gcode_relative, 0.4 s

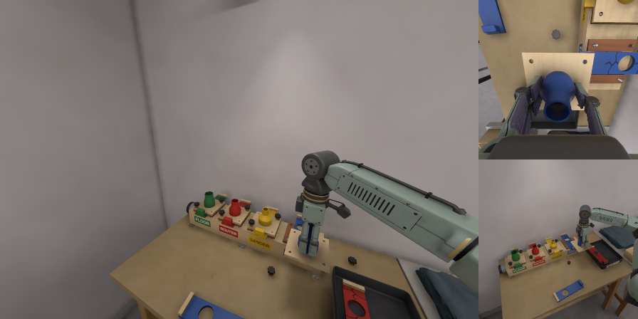R 685 30 190, 1 0 -100, 100 0 1, 56. Base. Camera 239 42 568, 85 43 -29, 45 -89 0

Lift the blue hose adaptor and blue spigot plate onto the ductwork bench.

G91 G1 X-22.1 Y-4.6 Z-80.9 A0.0 B0.0 C0.0 S52.2
